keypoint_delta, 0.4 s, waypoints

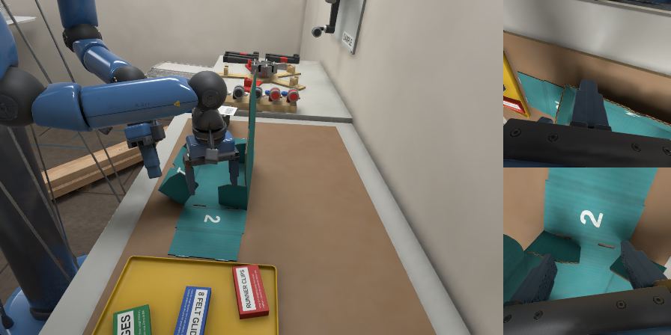R -67 422 597, 3 100 5, -94 5 -33, 88. L -218 440 658, 25 90 -35, 12 33 94, 0. Base. Camera 512, 3 53 85, 100 -5 0

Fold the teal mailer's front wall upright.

R502511501493506500485496495 L512519499 B500500500
